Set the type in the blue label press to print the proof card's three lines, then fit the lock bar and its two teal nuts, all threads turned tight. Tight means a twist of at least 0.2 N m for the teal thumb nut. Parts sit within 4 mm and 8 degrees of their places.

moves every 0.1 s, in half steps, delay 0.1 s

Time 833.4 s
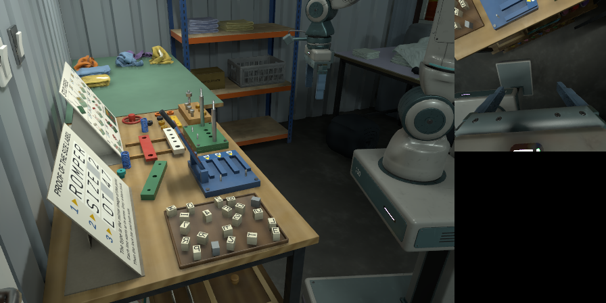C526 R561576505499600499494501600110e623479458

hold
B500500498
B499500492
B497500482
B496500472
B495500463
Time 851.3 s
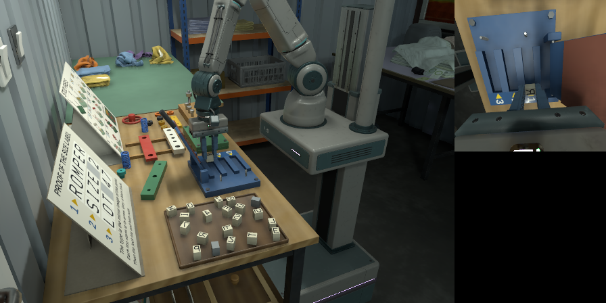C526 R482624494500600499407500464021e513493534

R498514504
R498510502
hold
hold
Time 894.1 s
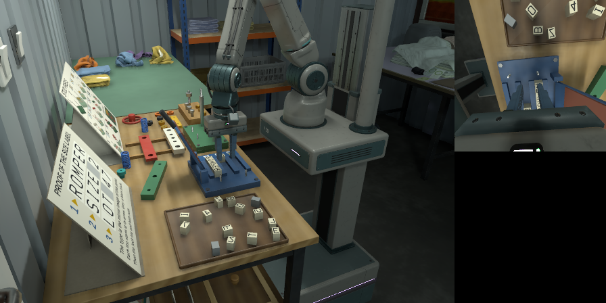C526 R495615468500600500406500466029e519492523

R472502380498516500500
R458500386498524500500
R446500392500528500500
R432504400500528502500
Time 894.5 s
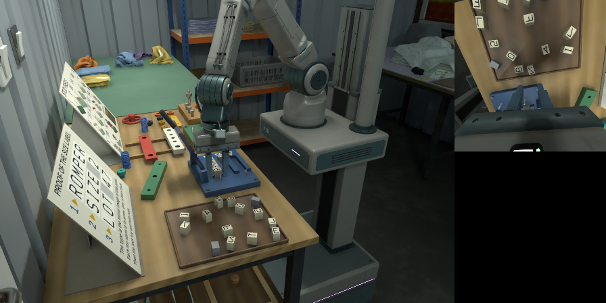C526 R486615444501600500402501481029e512502508

R424512406498528502500
R426532424498526502500
R436550444500522500500
R458550468500514500500
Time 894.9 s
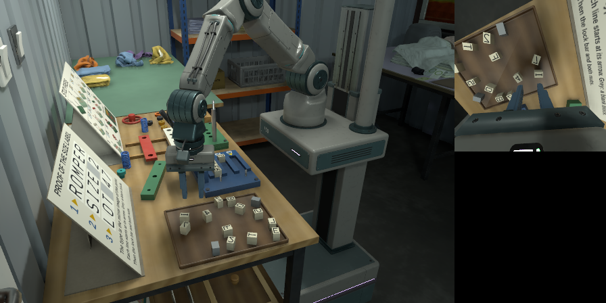C526 R473619429501600500400501498029e506513499

R480536486498508502500
R494516498
R498506500
hold
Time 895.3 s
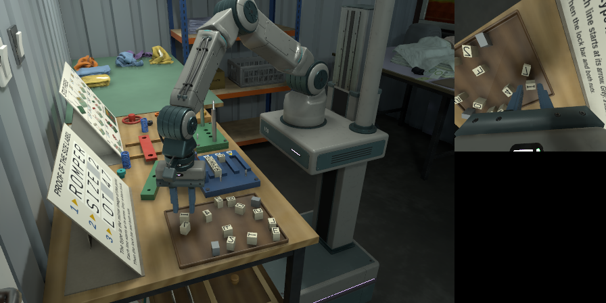C526 R469625426500600499400500503029e502521493

hold
R500508500
R498518500500498500500
R498524500
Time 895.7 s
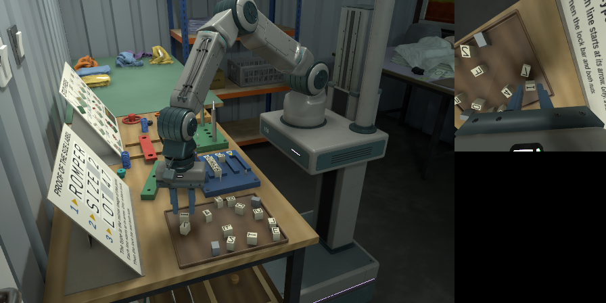C526 R469627426500600499400500503029e502521493

R500522500
R502514500
R502508500500500500471
hold
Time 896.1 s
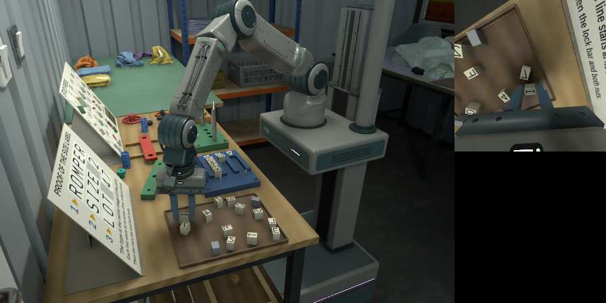C526 R469631426500600499400500502029e501523492

hold
R500502500
R500500500
R500488500
R502470504
R512436518500496500500
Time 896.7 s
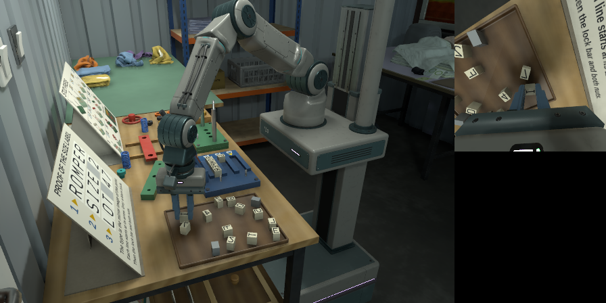C526 R469629426500600499400500502021e501523492

R526416538500492500500
R546426568500488500500
R560456596500484498500
R564482616502482498500
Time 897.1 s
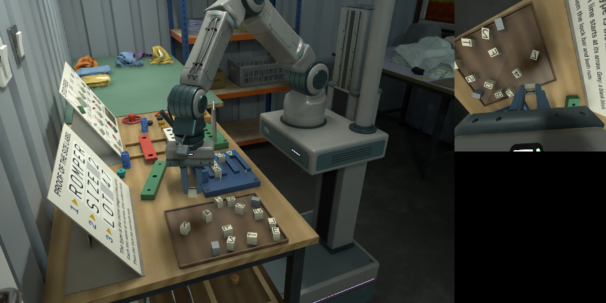C526 R478615439500600499400500494021e509506505

R558494624502480498500
R550500628502480498500
R542500632500480498500
R532500634500480500500
